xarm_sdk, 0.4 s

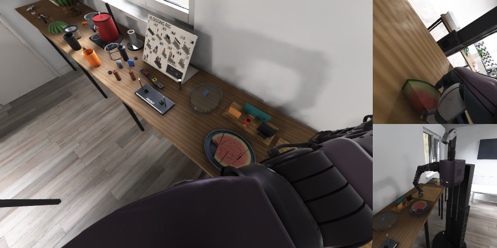R 96 -507 39, 22 11 -97, -45 90 0, 27, tips 13 11 105, 13 64 105, 5 36 61, -8 34 54, -18 33 48. Base. Head -19 61. Camera 111 -26 693, 46 -15 -88, -33 -95 0
arm.set_servo_cartesian([96.4, -507.0, 39.1, -179.9, 13.9, -153.5])
arm.set_gripper_position(286)
arm.move_thumb(12.9, 10.5, 104.6)
arm.move_index(12.7, 64.2, 105.3)
arm.move_middle(5.2, 36.4, 60.6)
arm.move_ring(-8.0, 33.5, 53.6)
arm.move_little(-17.6, 33.2, 48.5)
base.move(0.0, 0.0, 0.0)
head.move(-19.0, 61.1)

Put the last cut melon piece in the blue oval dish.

arm.set_servo_cartesian([97.0, -505.9, 63.9, -180.0, 14.0, -154.8])
arm.set_gripper_position(120)
arm.move_thumb(12.9, 23.0, 102.6)
arm.move_index(13.6, 53.6, 103.4)
arm.move_middle(5.2, 36.4, 56.1)
arm.move_ring(-8.0, 33.3, 50.9)
arm.move_little(-17.6, 33.1, 46.2)
base.move(-0.1, -0.1, 0.0)
head.move(-19.0, 60.9)
